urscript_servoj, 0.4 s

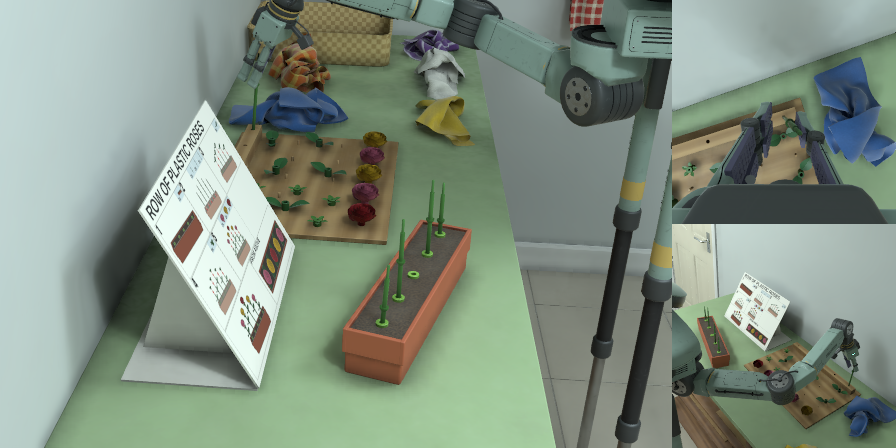R joints 57 96 -76 70 -103 84 -148, 891 -271 165, 40 -14 -91, -34 -94 0, 30. Torso joints 610. Base. Camera 603 1711 806, 5 -89 -44, -100 -7 3
servoj([1.0016, 1.6681, -1.3196, 1.2227, -1.7972, 1.4709, -2.5785])
rq_move(191)
set_torso([0.610])
set_base([0.000, 0.000, 0.0000])

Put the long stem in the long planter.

servoj([1.0003, 1.6680, -1.3198, 1.2202, -1.7968, 1.4710, -2.5800])
rq_move(255)
